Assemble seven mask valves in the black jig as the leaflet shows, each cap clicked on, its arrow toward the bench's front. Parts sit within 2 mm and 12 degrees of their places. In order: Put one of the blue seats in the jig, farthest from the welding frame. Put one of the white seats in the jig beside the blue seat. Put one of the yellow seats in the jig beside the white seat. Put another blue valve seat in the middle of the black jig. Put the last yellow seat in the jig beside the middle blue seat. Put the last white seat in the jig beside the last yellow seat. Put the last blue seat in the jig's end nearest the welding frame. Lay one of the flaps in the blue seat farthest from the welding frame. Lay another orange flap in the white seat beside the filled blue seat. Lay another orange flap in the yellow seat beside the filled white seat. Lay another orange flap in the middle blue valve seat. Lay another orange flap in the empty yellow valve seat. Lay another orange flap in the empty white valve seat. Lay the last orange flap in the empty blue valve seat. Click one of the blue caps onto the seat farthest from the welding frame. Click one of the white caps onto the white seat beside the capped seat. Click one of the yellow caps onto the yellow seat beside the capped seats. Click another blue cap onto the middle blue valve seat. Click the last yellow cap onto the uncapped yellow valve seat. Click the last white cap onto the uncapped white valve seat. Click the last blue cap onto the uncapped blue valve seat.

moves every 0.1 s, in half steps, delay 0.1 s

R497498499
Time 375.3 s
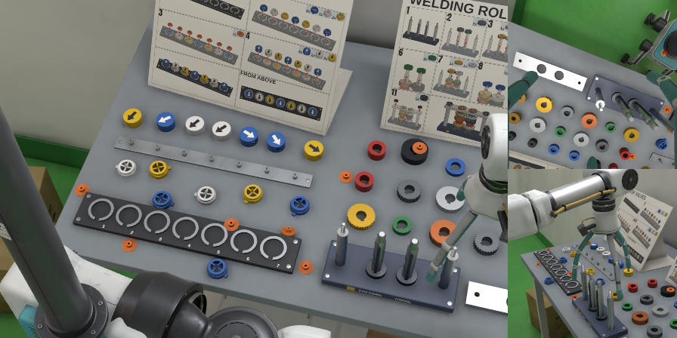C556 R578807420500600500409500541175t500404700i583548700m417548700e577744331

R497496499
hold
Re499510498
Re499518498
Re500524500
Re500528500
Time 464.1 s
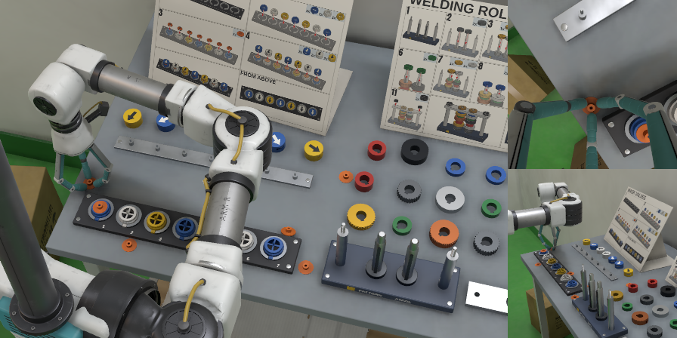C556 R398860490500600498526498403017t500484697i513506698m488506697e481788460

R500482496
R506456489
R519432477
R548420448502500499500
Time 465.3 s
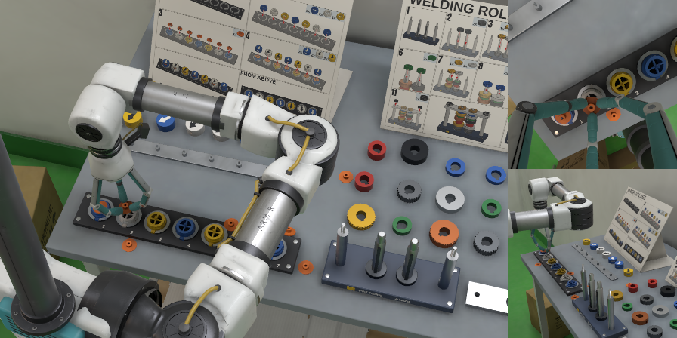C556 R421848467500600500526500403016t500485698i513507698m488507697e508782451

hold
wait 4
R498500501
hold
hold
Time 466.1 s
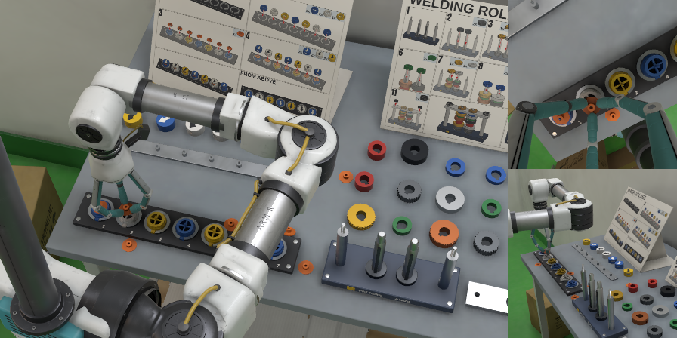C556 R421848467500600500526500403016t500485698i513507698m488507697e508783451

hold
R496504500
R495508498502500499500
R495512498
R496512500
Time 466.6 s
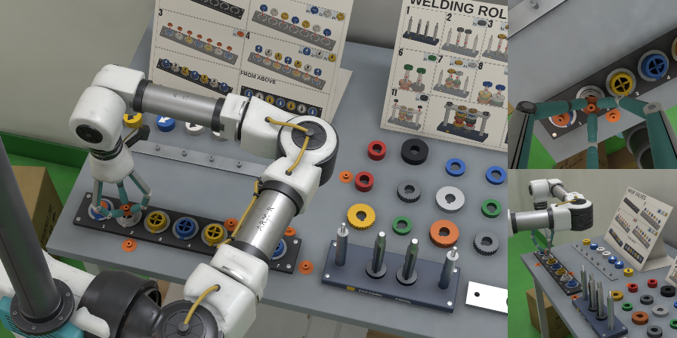C556 R421849467500600500526500403016t500485698i513507698m488507697e508783451

R497514499
R497514499
R497512499
R497510499
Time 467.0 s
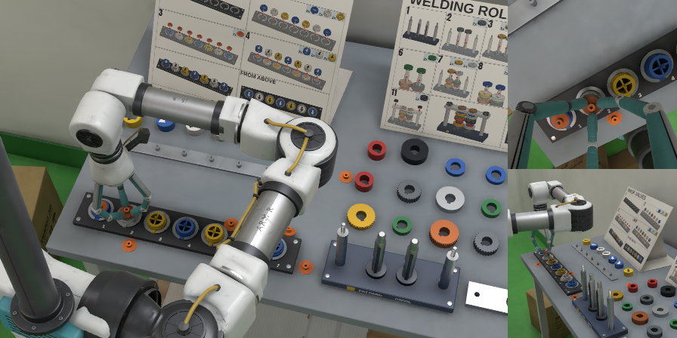C556 R421852467500600500526500403016t500485698i513507698m488507697e508784451

hold
hold
hold
Rt500506498
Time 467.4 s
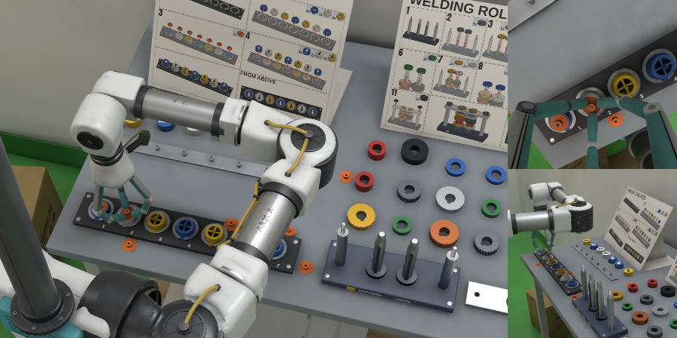C556 R421853467500600500526500403016t500485698i513507698m488507698e508785451

Rt500503499i494497498m505497498
Rt500497501i501501501m498501501
Rt500494502i506504502m494504502
Rt500493502i507505502m493504502
Rt500493501i507505501
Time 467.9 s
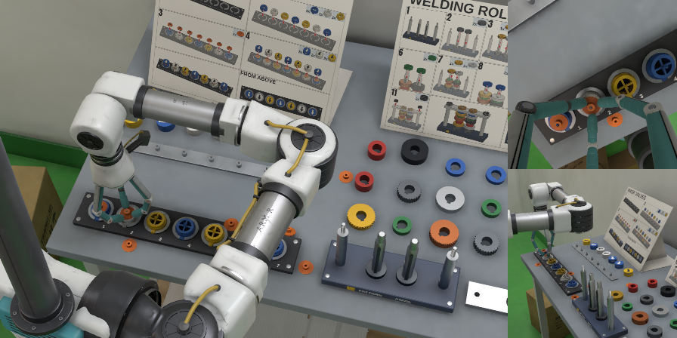C556 R421853467500600500526500403023t500483699i515509699m484509699e508785451

Rt500494501i503502500
Rt500498500i501500500
R497496499t500501500i499499500
R497484499
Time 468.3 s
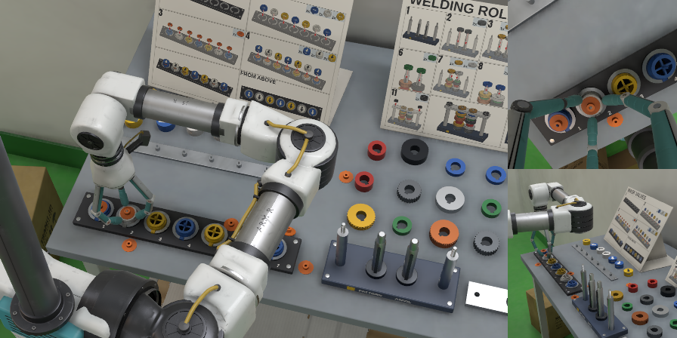C556 R421853467500600500526500403033t500476700i520511699m481511700e508785451

R497472499
R498462494500494500500
R499460486500486500500
R498468468500466500500
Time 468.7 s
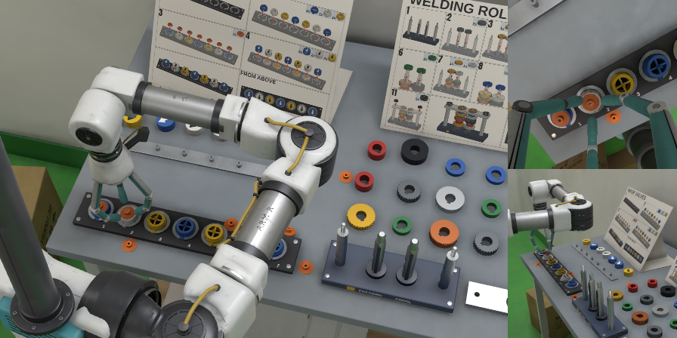C556 R421849467500600500528500404031t500478700i519511699m481511700e508783451

R500482451497448499500
R501500437497434497500
R502512435497432497500
R503526447497444499500
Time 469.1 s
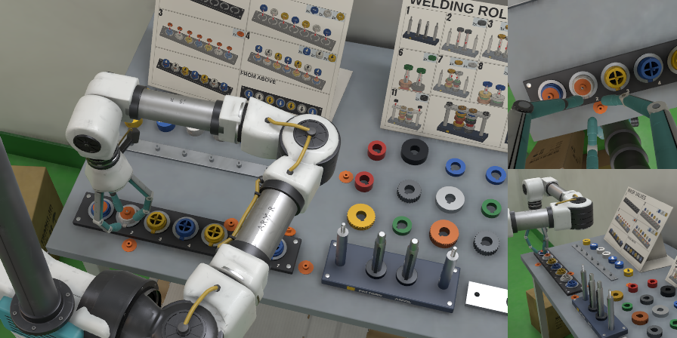C556 R422846459501600500554499416031t500478700i519511699m481511700e509782451

R500534463497462499500
R499528481
R496516491
hold
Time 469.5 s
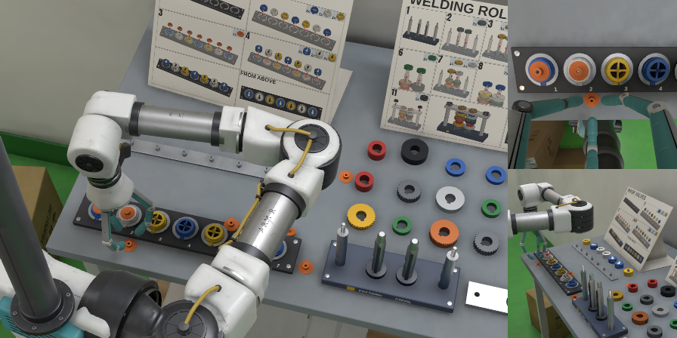C556 R422851453501600499570498429031t500478700i519511699m481511700e509784451

R497500499500498500500
hold
hold
hold
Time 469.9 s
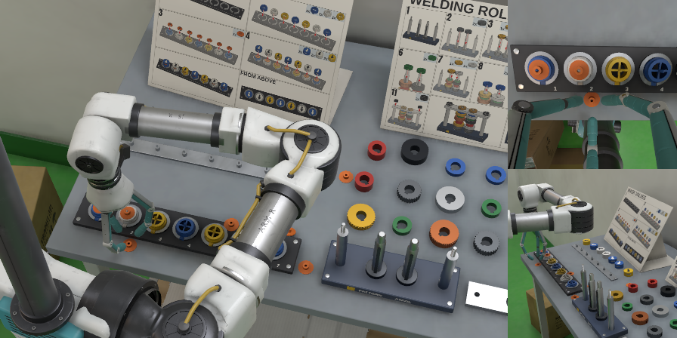C556 R422852453501600499571498430031t500478700i519511699m481511700e509785451

R497508499503500501500t500505500i496498500m504497500
R499516498
R499524498t500505500i496498500m505498500
R499524498501502502500t500504500i496498500m504498500
R497524499t500505498i495497498m505497498
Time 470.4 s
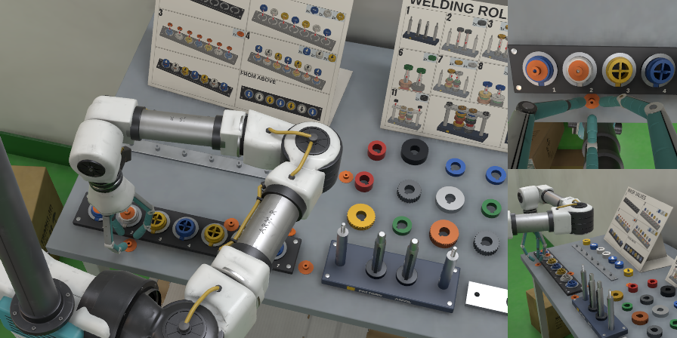C556 R422854453501600500571499430022t500483700i515509699m485508700e510786450

R497522499t500502500i499499500m501499500
R497520499t500502499i497498499m503498499
R497516499t500505499i493496498m507496498
R496510495t500501500i499500500m501500500
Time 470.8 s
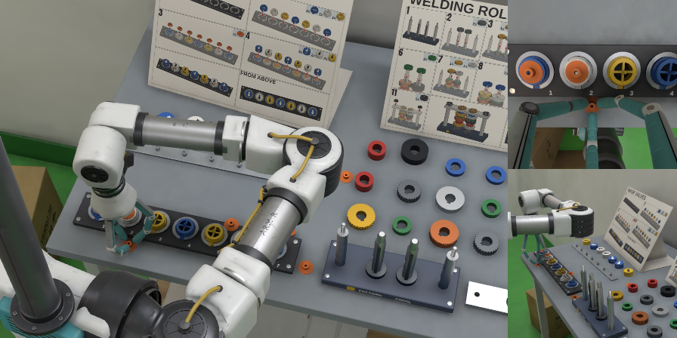C556 R422857453500600500571500429014t500487699i512507699m489506699e510789450

R494504491t500498501i503502501m497502501
R493502481t500497501i504502502m495503502
R491500473m497502501
R489502468t500498501
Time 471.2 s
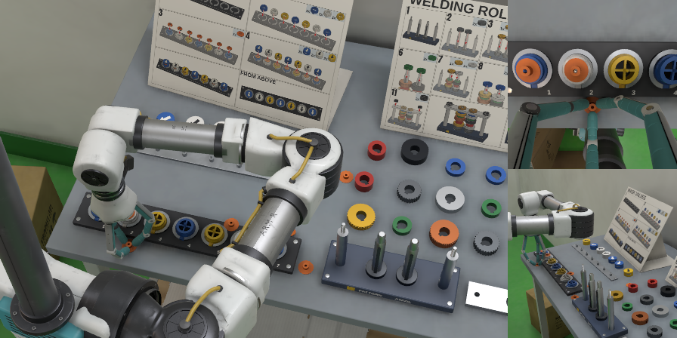C556 R422859452500600500571500429013t500487699i512506699m489506699e510789450

R490500470t500498501
R493496483i500502501
R497488497m501499500
R497478503i500502501
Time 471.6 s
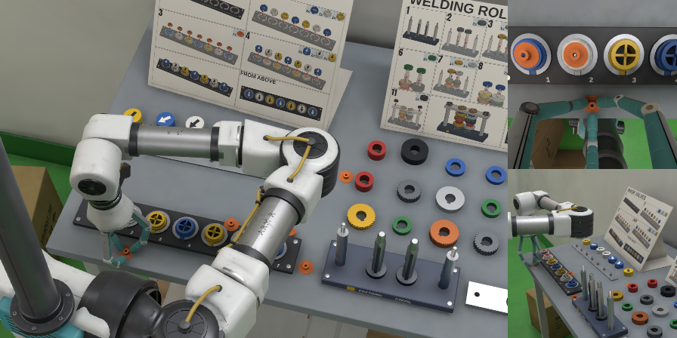C556 R421859448500600500571500429016t500486700i513506699m487508700e509790450

R497470503t500498500i502502500m498501500
R498464501499498498500t500493500i506503500m493504500
R497464499499500496500i506503499
R496472500
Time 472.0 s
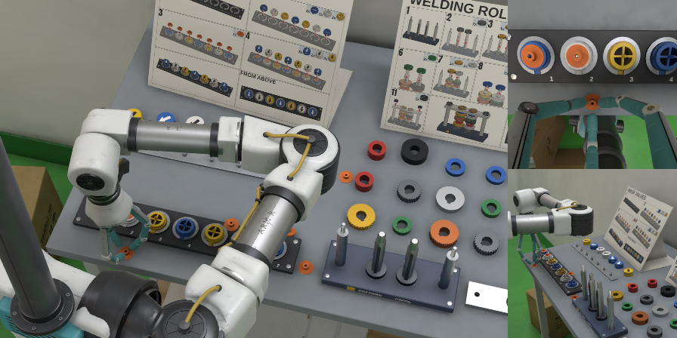C556 R421855448500600500571500429022t500482700i515509700m485508700e509788451

hold
R497494499
hold
hold
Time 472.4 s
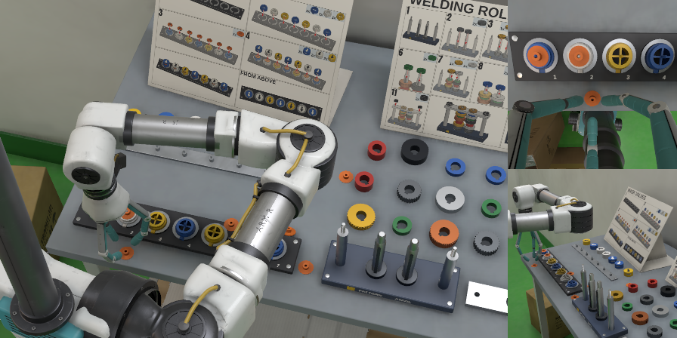C556 R421852448501600499571499429031t500478700i519511699m481511700e508785451

R497500499500460500500
R498502501500422500500
R498504501500392500500
R498506501500382500500
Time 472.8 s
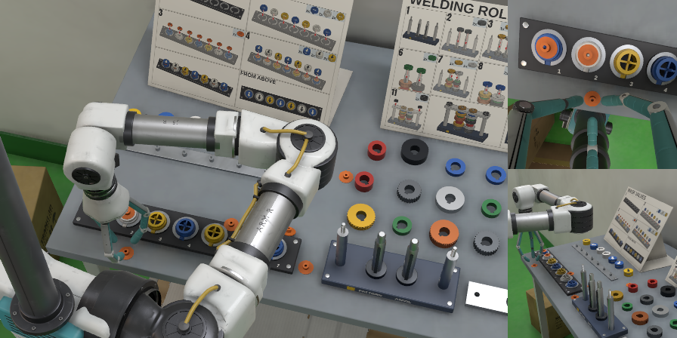C556 R421852449501600500586499449031t500478700i519511699m481511700e508785451

R498506501499378498500
R498506501499382498500
R498516501499416498500
R497528499500454500500
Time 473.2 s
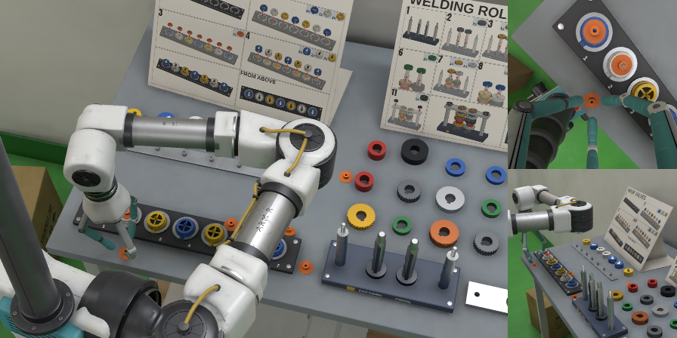C556 R421853449502600500600498506031t500478700i519511699m481511700e508785451

R497536499500482500500
R499536498
R499526498
R497518499t500504499i498499500m503499500
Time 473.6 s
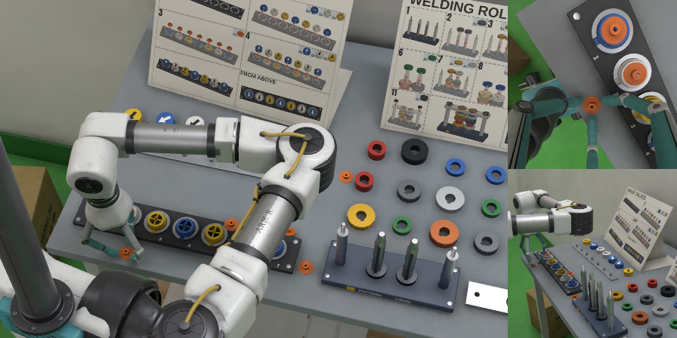C556 R421859449502600501596498526031t500478700i519511699m481511700e508788451

Rt500504500i496498500m504498500
Rt500504500
R500510500i497498499m504497499
Rt500507498i492495497m509494497
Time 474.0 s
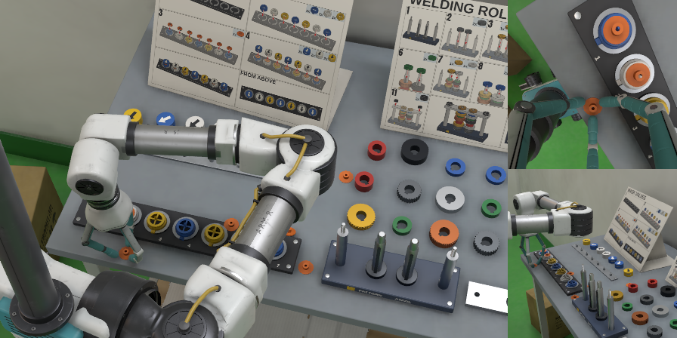C556 R421859449501600501596499527024t500481699i515509699m484510699e508789451

Rt500511497i488492495m514491495
hold
hold
hold
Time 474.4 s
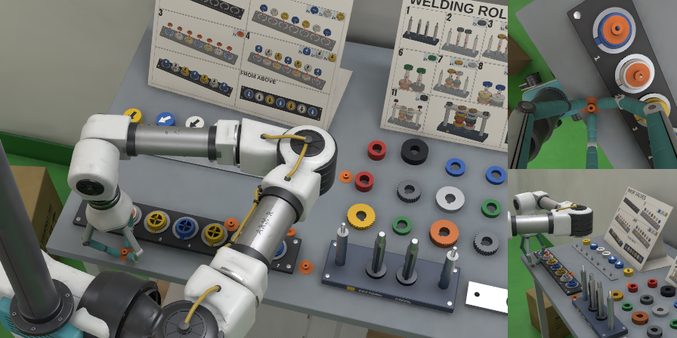C556 R421860449501600501596499527016t500485698i512507698m488506698e508789451

hold
R500496500
R500482500
R504456505
R512432513
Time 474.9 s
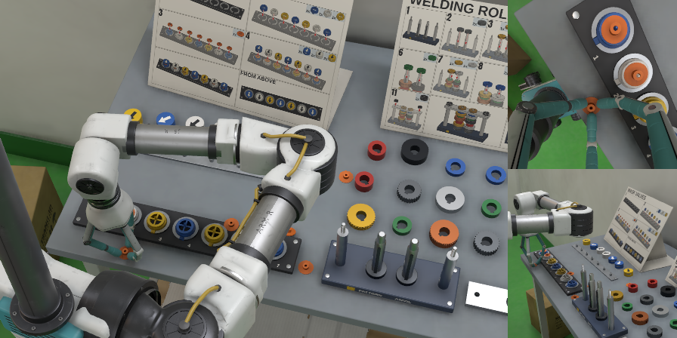C556 R421859449502600501596498526016t500485698i512507698m487506698e508788451

R530420533500500500500
R549422552
R563444565499500503500
R566472568
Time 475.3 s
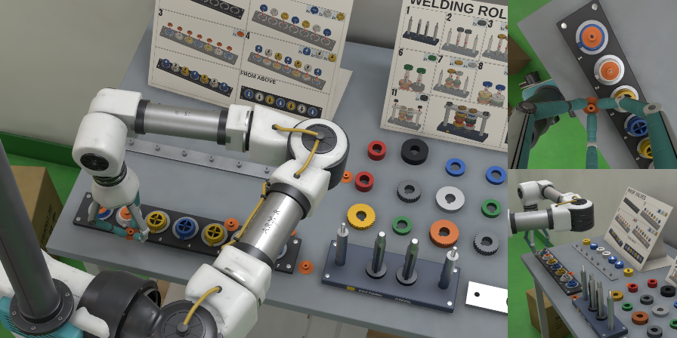C556 R425848453502600501596498526016t500485698i512507698m487506698e512782449

R555504556
R536524537
R516526519500500500500
hold
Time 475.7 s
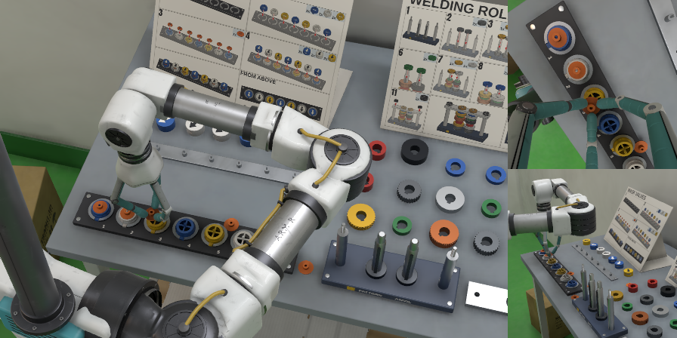C556 R435846463500600500596500527016t500485698i512507698m487506698e520782443

hold
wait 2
R497504499
R497510499498500501500
R497514499
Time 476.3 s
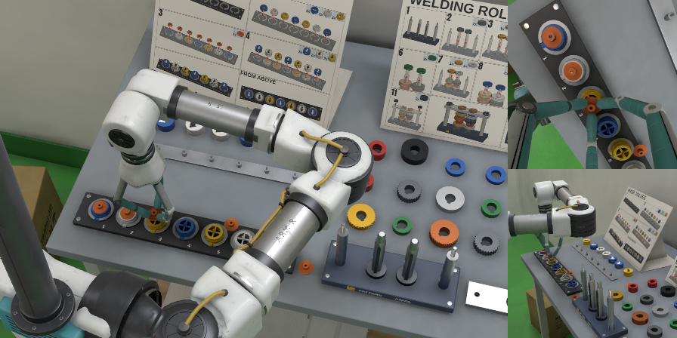C556 R436848464500600500596500527016t500485698i512507698m487506698e521783443

R498514501
R498512501
R497512499
R497512499
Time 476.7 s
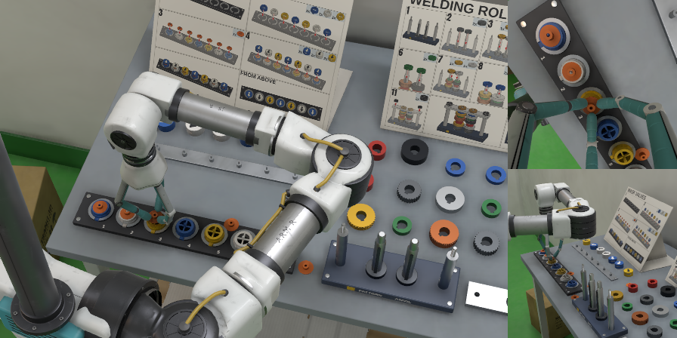C556 R436851464500600499596500527016t500485698i512507698m487506698e521785443

R497510499
hold
hold
hold
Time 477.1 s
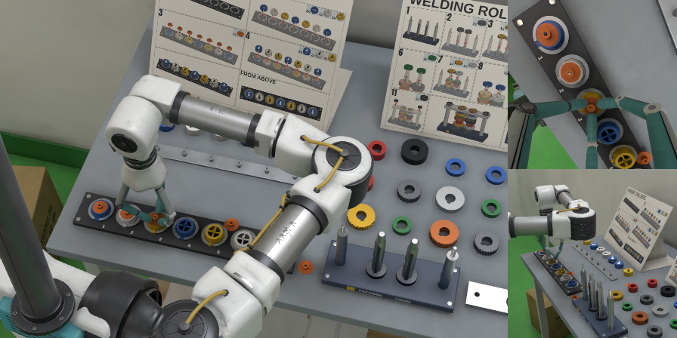C556 R436853464500600499596501527016t500485698i512507698m487506698e521786443

hold
Rt500504499i495497498m506497498
Rt500498500i502501500m499501500
Rt500494501i506503501m494504501
Rt500493502i507504502m493505502
Rt500493502
R497498499
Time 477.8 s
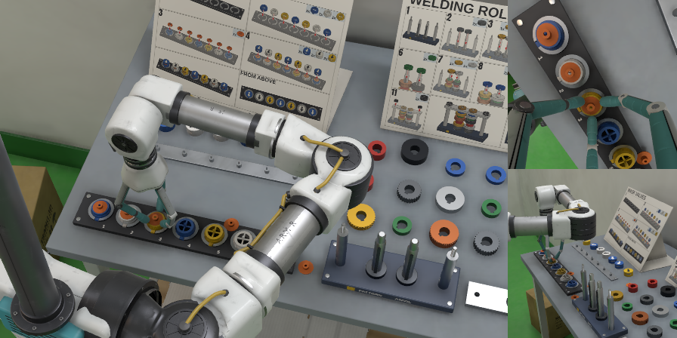C556 R436853464500600499596501527029t500479700i518510699m482510699e521786443

R497486499t500499500
R499472498t500501500
R509460501500502500500
R525458507500506500500
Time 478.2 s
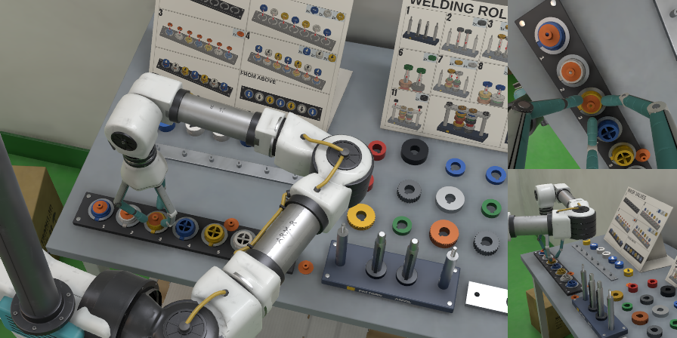C556 R436851464500600499596501527032t500477700i519511699m481511700e521785443

R563470518499514498500
R604482528499522498500
R635492536499528498500
R650496541502532499500
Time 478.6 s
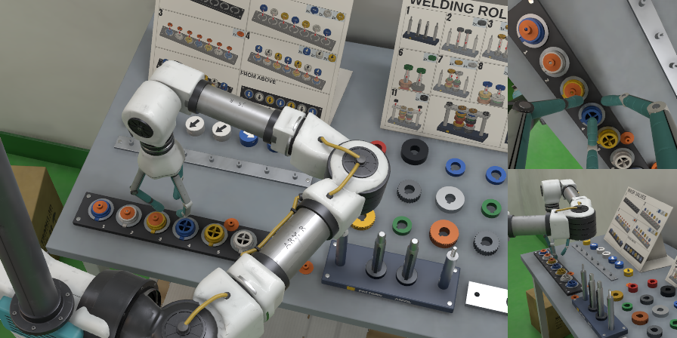C556 R444846467500600499598500520031t500478700i519511699m481511700e528782438

R654498542501532497500
R657498543501534497500
R657498543501534497500
R657498543501534497500e549492422
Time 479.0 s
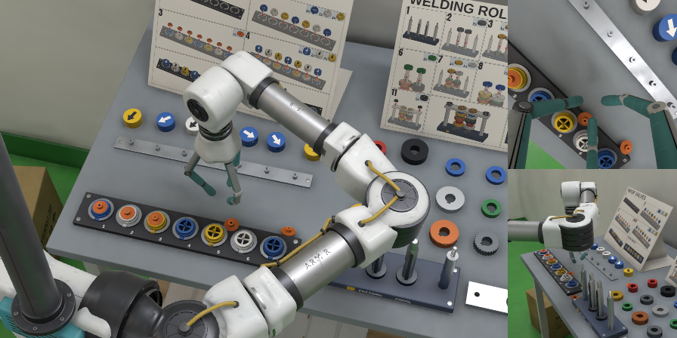C556 R473846475500600499600500500031t500478700i519511699m481511700e541782423

R657498543501534497500
R655496544501534497500
R655498544501534497500
R654498542501532497500
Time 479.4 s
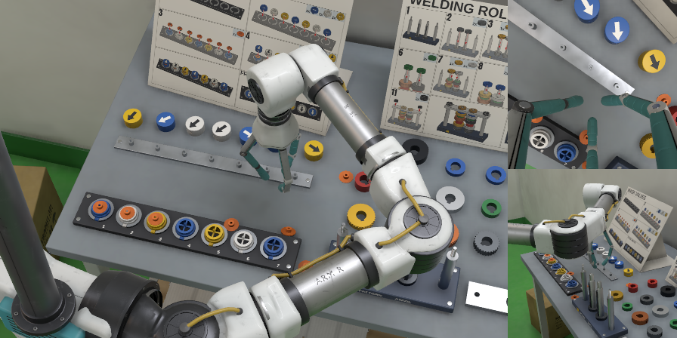C556 R499846482500600499598500480032t500478700i519511699m481511700e548781411

R652504541501532497500
R642512538501530497500
R611524529501524497500
R574532518501516497500
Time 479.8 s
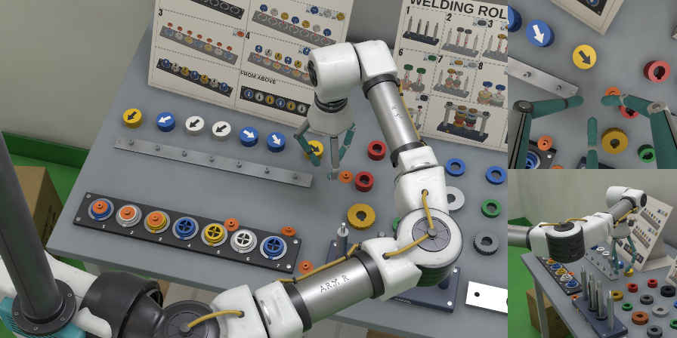C556 R524847489500600499593499463032t500478700i519511699m481511700e551782405

R536526509
R514514503
hold
hold
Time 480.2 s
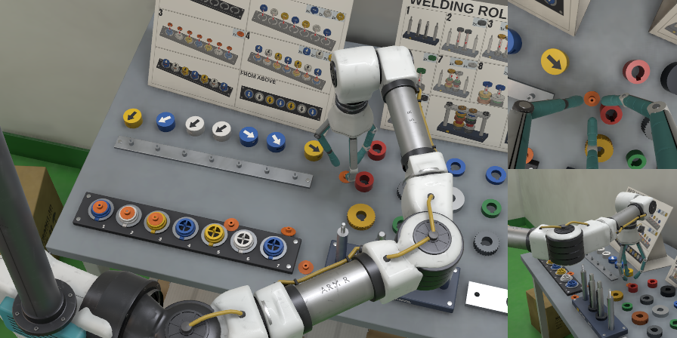C556 R532851491501600499591499458032t500478700i519511699m481511700e551783405

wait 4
R496496500
hold
hold
R496518500
R497536499
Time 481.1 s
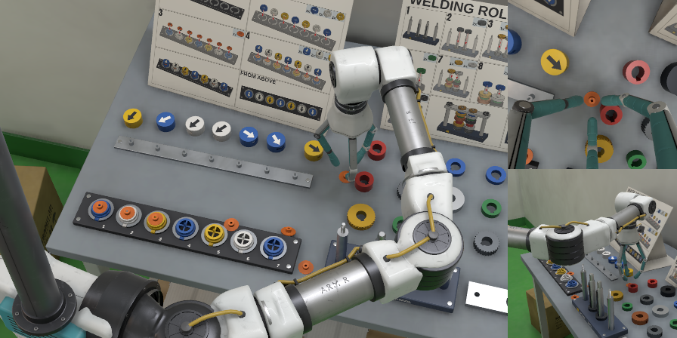C556 R531851491501600499591498458032t500478700i519511699m481511700e551783405

R497548499
R497540499
R497528499
R497516499
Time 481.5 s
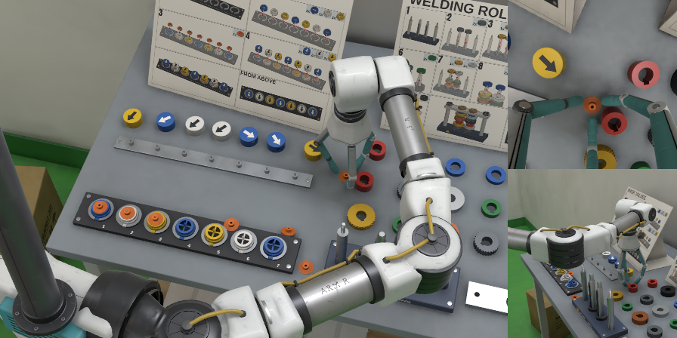C556 R531858491501600499591498458032t500478700i519511699m481511700e551786405

R497508499
hold
Rm501499500
Rt500504500i496498500m505497500
Rt500504499i495497499m506496499
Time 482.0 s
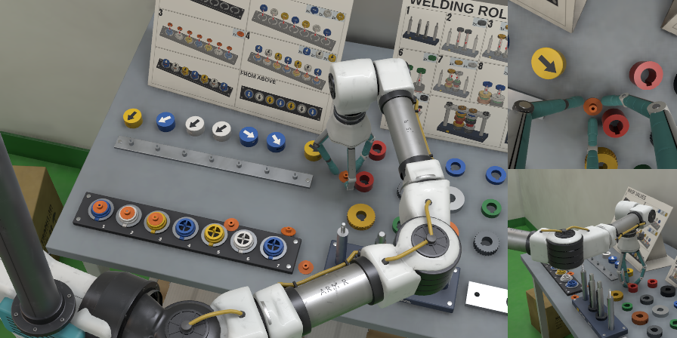C556 R531859491501600500591499459031t500479699i519511699m481512700e551787405

Rt500509498i490494497m511493497
Rt500512496i487492495m513492495
hold
Rt500506498
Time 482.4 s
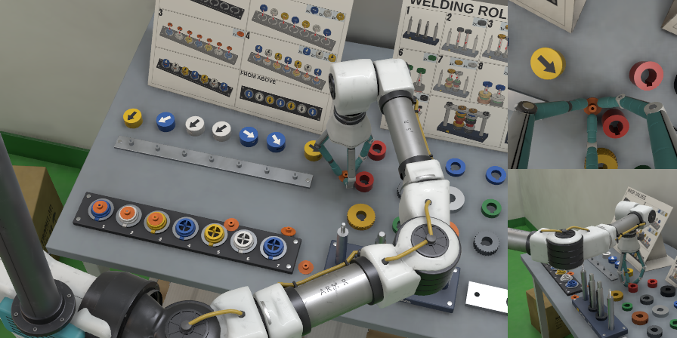C556 R531860491501600500591499458017t500486698i514507698m486507698e551787405

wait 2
R497492499
R495478498
R487454494
R469430487
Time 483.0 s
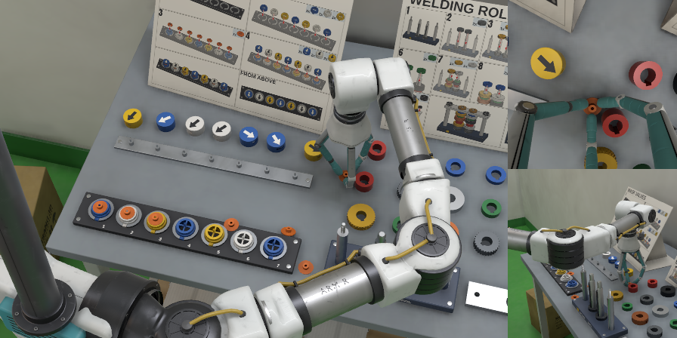C556 R531859491501600499591498459017t500486697i514507698m486507698e551787405

R431418474e503466497
R393422459
R363442447
R347468440
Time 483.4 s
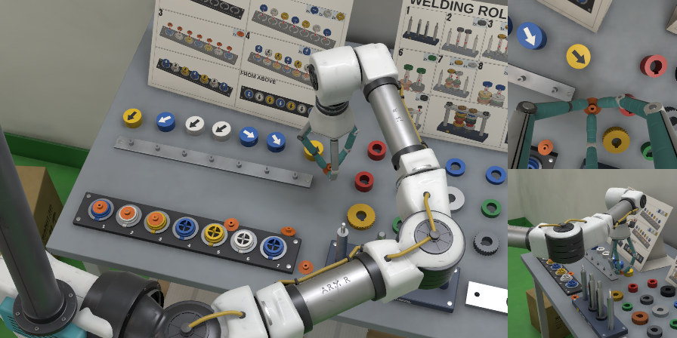C556 R520846487502600500591498458017t500486697i513507698m486507698e551782404

R342488438
R340496439499500503500
R342498438
R340500439
